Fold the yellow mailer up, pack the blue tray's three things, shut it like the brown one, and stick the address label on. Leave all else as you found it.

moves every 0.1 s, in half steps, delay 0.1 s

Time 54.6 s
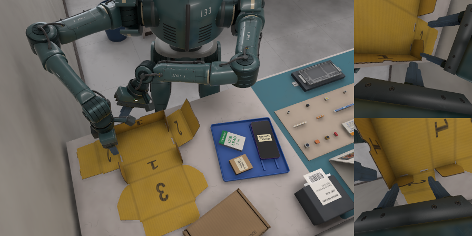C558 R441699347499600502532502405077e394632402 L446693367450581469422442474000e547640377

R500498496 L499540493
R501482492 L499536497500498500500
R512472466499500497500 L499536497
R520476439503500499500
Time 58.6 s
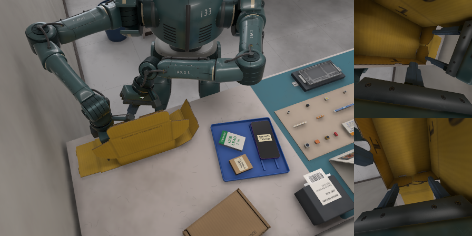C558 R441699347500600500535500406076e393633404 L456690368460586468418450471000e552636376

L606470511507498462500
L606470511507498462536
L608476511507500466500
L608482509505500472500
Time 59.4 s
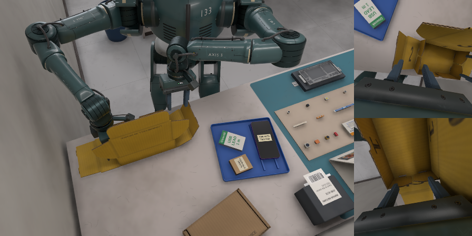C558 R441699347500600500535500406076e393632404 L503680373500597474406491467050e580621380

L604506505503500488500e585500526
L598516503498498488500
L563546500487498490500
L526578495473498491500
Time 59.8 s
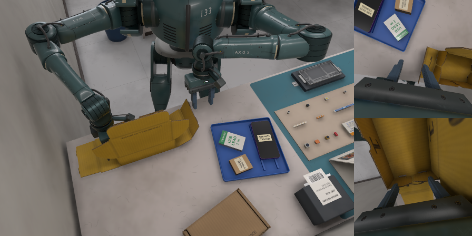C558 R441699347500600500535500406076e393633404 L522681374506596474406497467050e593622384

L501592492467500491500
L487588488465500495500
L453560479468498504500
L420530469472498515500e424524474
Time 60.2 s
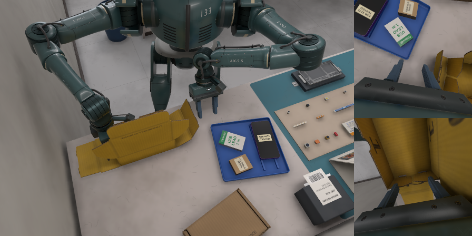C558 R441699347500600500535500406076e393633404 L524700373511587452406494467050e584631379

L427506472481498520500e450512486
L455496484489500521500
L470490488492502520500
L468492487494502521500
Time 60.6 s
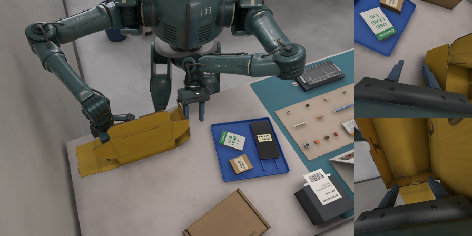C558 R441699347500600500535500406076e393632403 L513701369502581441408478467049e578632377

L459496483491502527500
L452500480492502531500
L459496479492502531500
L472490480493500527500e521510502
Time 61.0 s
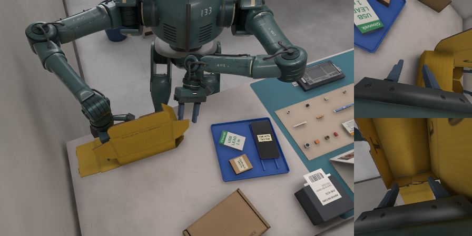C558 R441699347500600500535500406076e393632403 L504698366484574435415456471049e581637377

L474482479496500516500
L465480479
L454492481
L449508482501500498500
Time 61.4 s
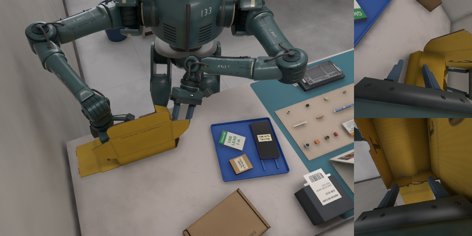C558 R441699347500600500535500406076e393632404 L499695363477570433420447472049e580636377

L452518480505500487500e438500492
L456520482509500473497e424486495
L468520487512500466500
R494526500 L483520493515500463500
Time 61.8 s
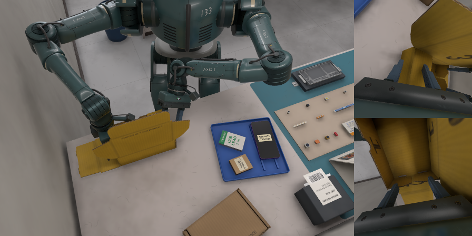C558 R441699347500600500535500406076e393632404 L489697359484574435416455470046e567636376

R494516500 L495524496515500463500
R494506500 L499530497515502463493
R494504500 L501534498512502464500
L499532497511500468500
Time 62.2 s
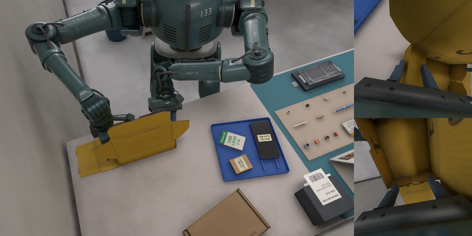C558 R441699347500600500535500406076e393632404 L487701359505582442407482467040e555635376

R497506501 L501524498508500480500
L503514499504500491500
hold
hold
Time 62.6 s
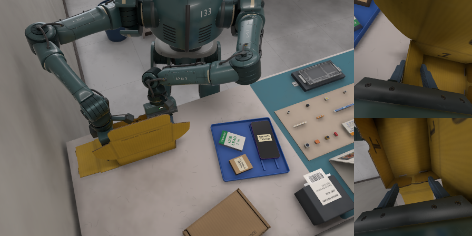C558 R440698347500600500535500406076e392632404 L487705359518583447406500467040e548637377

hold
L501510503
R500504500 L504518506500502500490e496502500
L509520506501502498472
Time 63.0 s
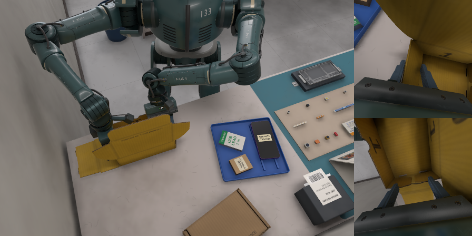C558 R440698347500600500535501406076e392632404 L487706359518583447406499467039e548637377

L513516505
L509516504502500501500
L504516502501500503490
L500512500502502501492
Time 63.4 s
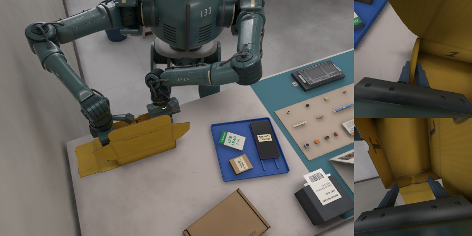C558 R440698347500600500535501406076e393632404 L490708360519582446406500467014e549637377

hold
hold
L496512498
L496522498502500501497
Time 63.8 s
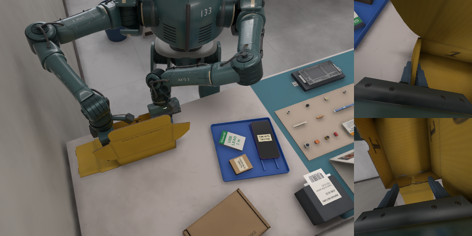C558 R440698347500600500535501406076e393632404 L490708360519582446405500467010e549637377

L496536498502500501497
L496548498
L496552498504502502500
L496548498
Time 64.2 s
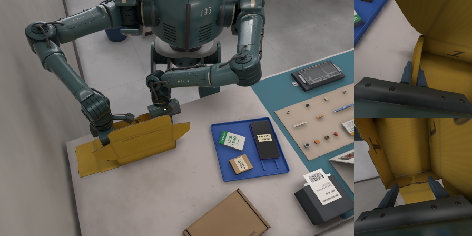C558 R441698347500600500535501406076e393632404 L491711360519582446406500467009e549639377

R497506497
L499540497
hold
L500536496
L500520494
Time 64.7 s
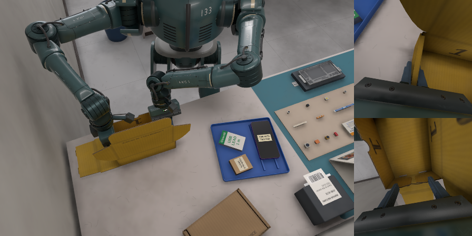C558 R441698347500600500535500406076e393632404 L490712361518584449406500467009e549640377

R501506498 L506504491
R521506506 L524500499e516490498
R544506514 L546500508e536484495
R559506520 L560500516e543484496
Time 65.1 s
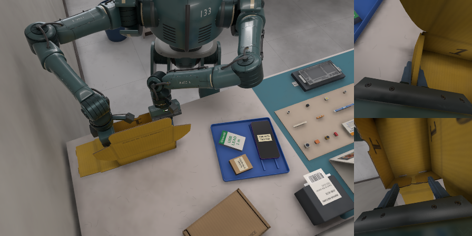C558 R443698348500600500535500406076e394632402 L493712361518584449405500468009e554638376

R559506520e524490479 L559500520e543488496
R556506521500498500500 L557500519496498498500e542492498
R558506521 L556500521e537490500
R556506521503498499500 L556500521
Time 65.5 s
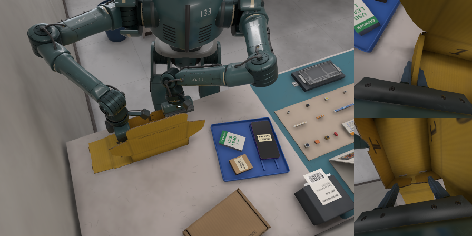C558 R454698352499600500536500407076e397630399 L504712365518584449406500467009e561637375

R551506518503498499500 L551502518496500498500
R534506512 L532502511
R517506507 L516500504
hold
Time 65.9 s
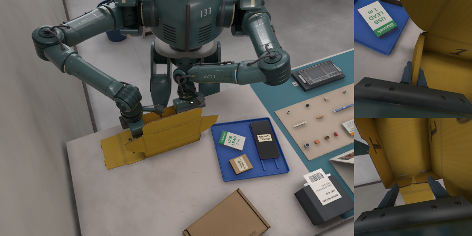C558 R463698355499600500536500407076e402629395 L514712369518584449406500466009e569636376

hold
hold
L500494494496500498519
L501484492
L501464492
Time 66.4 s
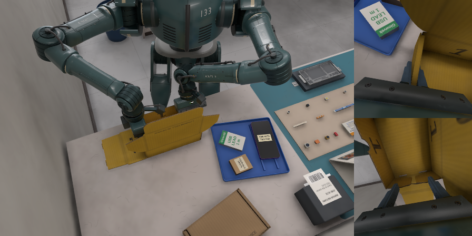C558 R464698355500600500537500407076e402629395 L514711369519584449406500466009e570635376

L498446499496502500500
L495424507493500512500e526454511
R501506503500500500492 L500414511492500525472e552452517
R501512503 L526436504498502532500
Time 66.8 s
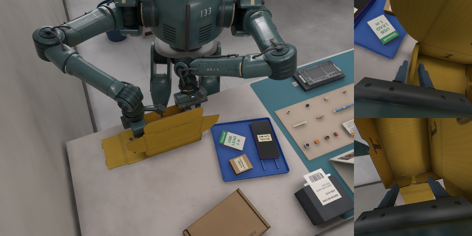C558 R464698355500600501537501407076e402629395 L514700368516583446406496466028e572629377

R502518501 L552468493504504532500
R500524500 L567486488506504533500
R500530500 L569490485509506532500
L566490481509506532500
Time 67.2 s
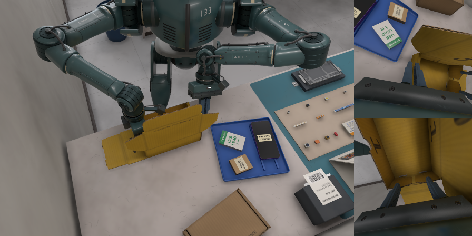C558 R464699355499600500537500407067e402629395 L523691368495585447409475468001e597627384

R499530502 L563490472509506532500
L551488449506506533500
L535488430504506532500e561524568
L501488438498504532500e531514536
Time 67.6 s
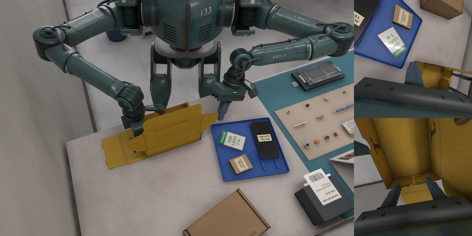C558 R464699355499600499537499407066e402629395 L535688363473584453416455470000e623634403

L472490463492502529500
L462496502494500519500
L466498531
L462500545
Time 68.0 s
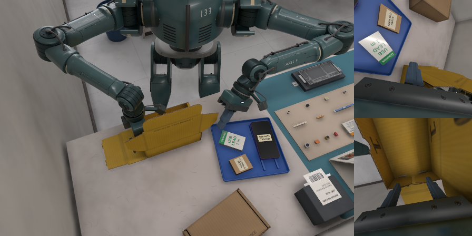C558 R464699355499600499537499407066e402630395 L532686355456575451426439473000e627637407

L452500543
L436502530
L422504511500500500500
L413508495494496498500e414498420
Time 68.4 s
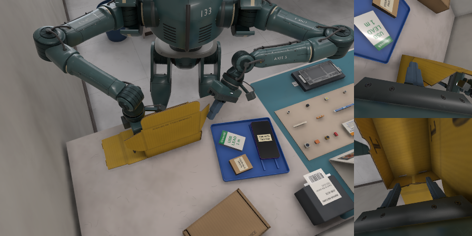C558 R464699355499600499537500407066e402630395 L523685364456575451426439473000e622637401

L418512480487490495500e402496421
L449510451483486495500e422500447
L480506427484488496500
L500504437491492496500
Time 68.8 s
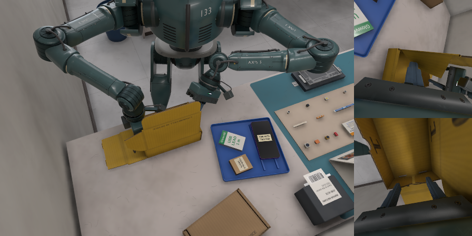C558 R464699355499600499536499407066e402630395 L509687360461572442426438473000e604637386

L501504466496496498500
L502502486498498499500
hold
hold
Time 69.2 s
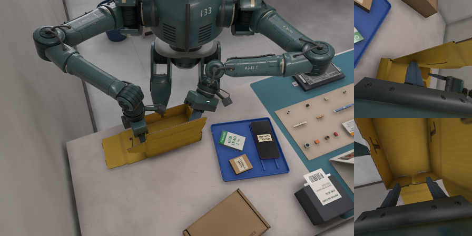C558 R464699355500600498536499407067e402630395 L508687353464570438426438473000e602638385

hold
L489504539503502497500
R498526504 L477504579507504494500e466488484
R498502506 L472504590513506490500e456478480
R491480505504502500460 L480508572519508484500
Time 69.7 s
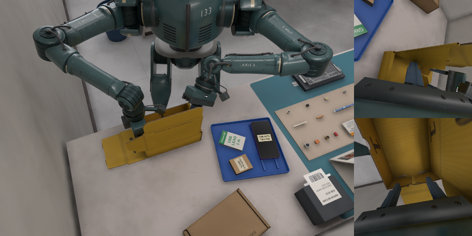C558 R464699355500600499536499407067e402629395 L506687363465572441424441473000e597636383

R456476502503522499460 L486510550524508477500
R421484498500544500460 L493510534526508474500
R399498498500556500460e443500555 L495516522528508473500
R403502495498556499460 L498520516528508475500
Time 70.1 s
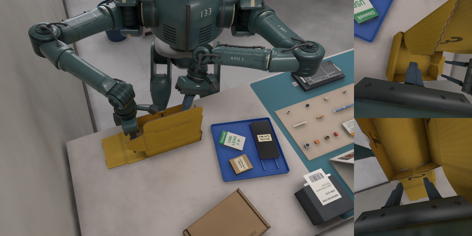C558 R456695356500600501521501402049e397629400 L503689372473584453415456470000e590632380

R420506489498556499460 L498526514528506475500
R440514484500558500500 L499534513528504473500
R456520480500558500500 L501548509528504473500
R468522478500556500500 L502560505526504474500
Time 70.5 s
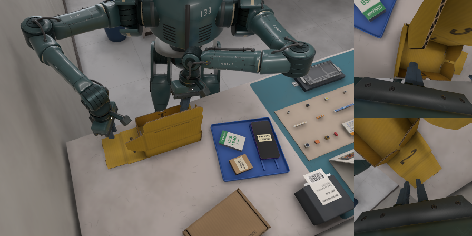C558 R438697353500600500474500403009e388631409 L503695376492597476407483467000e580632377

R473524476500556500500 L501580503521502480500
R476524475500556500500e506502491 L501592503513500488500e473546493
R477526476500558500500 L502584501
R477522476499558502500 L500560500501500498500
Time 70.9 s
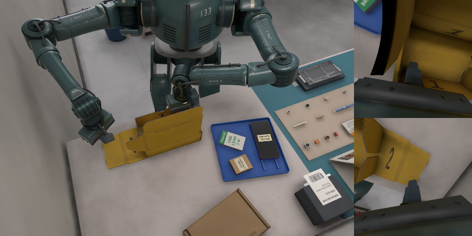C558 R433702349501600500442501419000e389632408 L503710376503599488406499467000e574639376

R477524476500556500500 L500534500
R476532473500554500500
R477544476500550500500
R482552480500542500500
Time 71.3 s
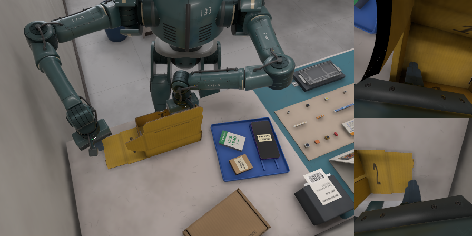C558 R428707344500600500414500449000e390634406 L503714376504599488406500467000e573641376

R490546487500524500500
R498532495
R501516498
R501506498500500500500
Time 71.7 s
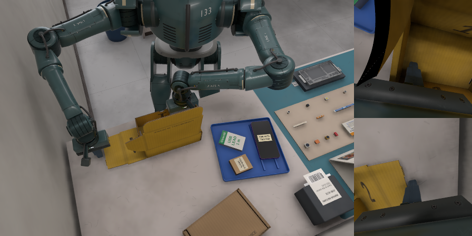C558 R426715341500600500405500467000e391638404 L503714376504599489406500467000e573641376

hold
hold
R509504499
R518502503
R518500503
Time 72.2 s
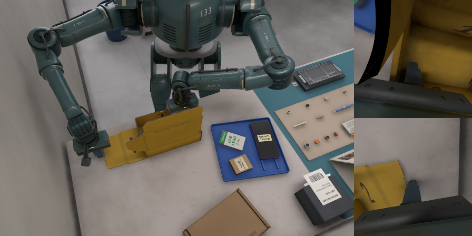C558 R426715341500600500405499468000e391638404 L503714376504599488406500467000e573641376

R506494500
R504488500e503486499
R506484500e503484499
R508482501e499492502
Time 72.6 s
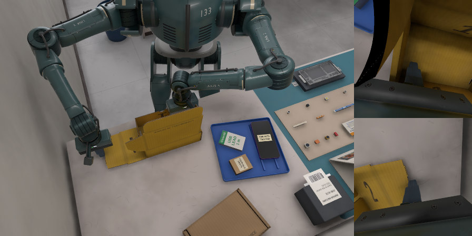C558 R428714342499600500405499468000e392637404 L503714376504599489406500467000e573641376

R512478503e499492502
R516472502
R524466505
R535468510
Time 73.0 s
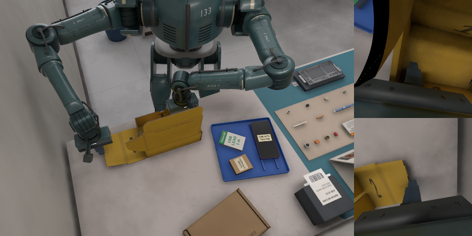C558 R429709342499600499405499468000e392634404 L503714376504599489406500467000e573641376

R549472513499498497500
R575484522492498493500
R590500528485498490514
R550526516479500489500
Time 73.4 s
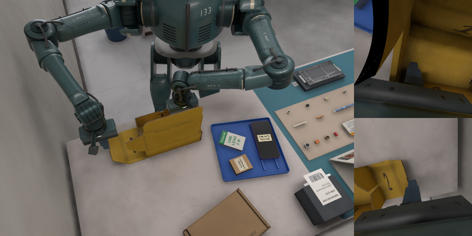C558 R438702345500600496406499467000e392631404 L503714376504599488406500467000e573641376

R498540495476500490525
R470550473478500491500
R469550459478500491521
R474542468478500491500
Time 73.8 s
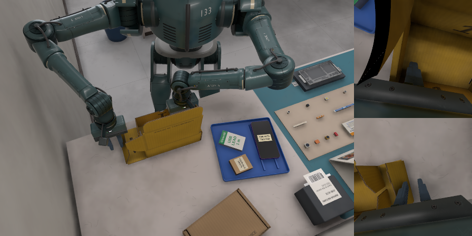C558 R441709344507597479406500467032e387636409 L503714376504599488406500467000e573641376

R481532484477500493514
R494516493484500496500e490506515
R506508500e499496502
R511504500
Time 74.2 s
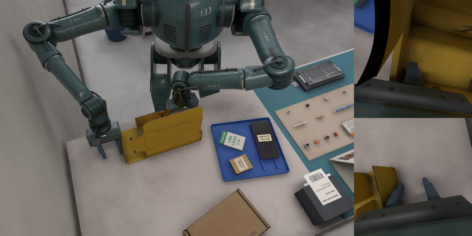C558 R438714342512593466405500467050e385638413 L503714376504599488406500467000e573641376

hold
hold
R510498502
R515494506
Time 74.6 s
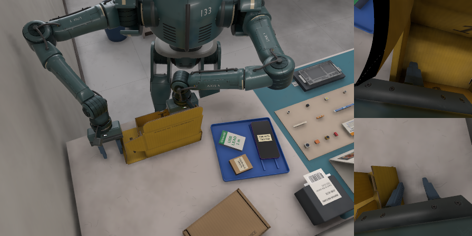C558 R439714342511593466405500468049e385638413 L503714376504599488406500467000e573641376

R515488506
R515484506
R515480506497498497500
R517478507494498493500
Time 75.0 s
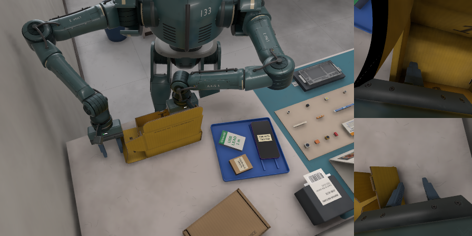C558 R439712342510593465405498468048e384637413 L503714376504599489406500467000e573641376

R520478508493498484500
R524478510497496475500
R532482513504496469500
R540486514512496466500
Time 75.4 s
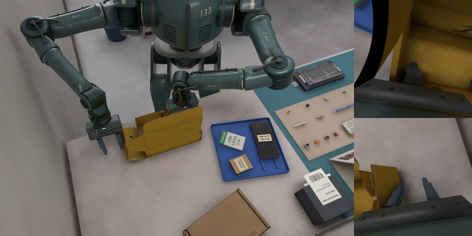C558 R441706343518590460405505469048e382637418 L503714376504599489406500467000e573641376

R545492516512496464500
R549500518512496466500
R551506518511496468500
R549506518513496468500
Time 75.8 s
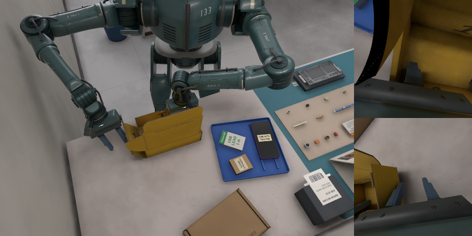C558 R448701345539586466409530470049e380639421 L503714376504599488406500467000e573641376

R537496509512496470500
R526482500508498475500
R529472499502500484500
R537474504
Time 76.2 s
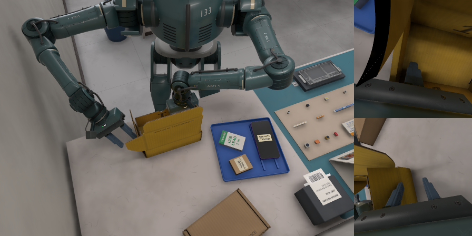C558 R456699348557578474418551472050e380641421 L503714376504599489406500467000e573641376

R547492513e508484486
R550508514499498502500
R549518513495498513500
R543520511491500527497
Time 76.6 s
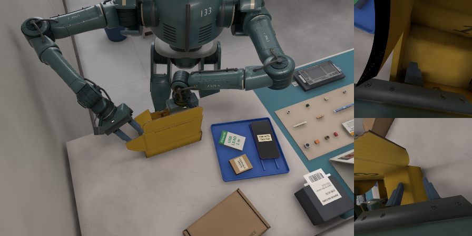C558 R464696350559577474420552472050e382639418 L503714376504599488406500467000e573641376

R529520508488500534500
R514520502488500536494
R509526499488500536500
R509532499490500535495
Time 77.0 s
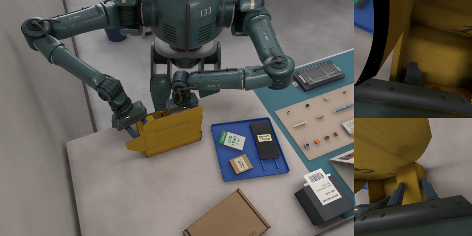C558 R470699352540585467410530469045e387634410 L503714376504599488406500467000e573641376

R506540500491500533500
R508540501492498529500e541490456
R508534501497498518500
R508520501501498507500
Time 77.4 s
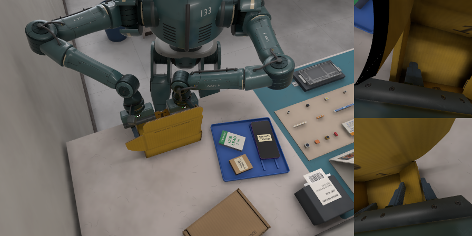C558 R469703352517589458405503468041e395630402 L503714376504599488406500467000e573641376

R507516503
hold
hold
hold
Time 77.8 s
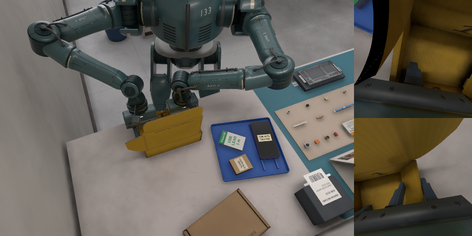C558 R470705352513589457406498467042e396629400 L503714376504599488406500467000e573641376

hold
hold
hold
R497520497
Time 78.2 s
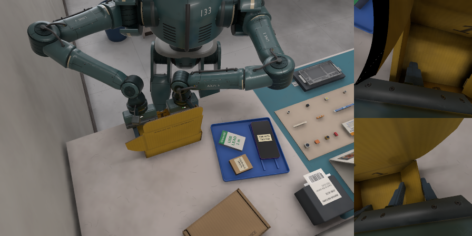C558 R470705352513589457406499467042e396629400 L503714376504599488406500467000e573641376

R487528490503500499490
R481530488503500499490
R479522487501500498474
R484514491
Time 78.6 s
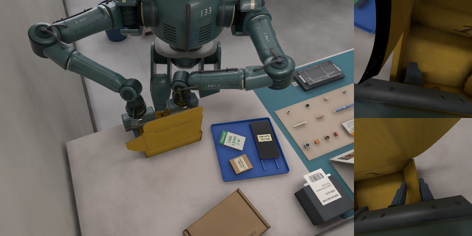C558 R468708351514590459406500467031e395631401 L503714376504599488406500467000e573641376

R486512492
R491510494
hold
R493508495501502503500
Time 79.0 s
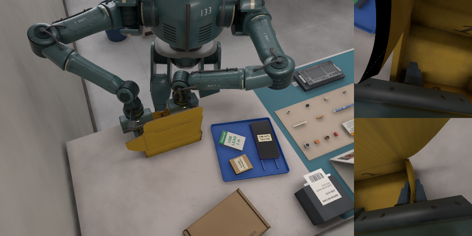C558 R467709350516589458406501466014e394632402 L503714376504599488406500467000e573641376

R493508495501502503493
hold
hold
hold
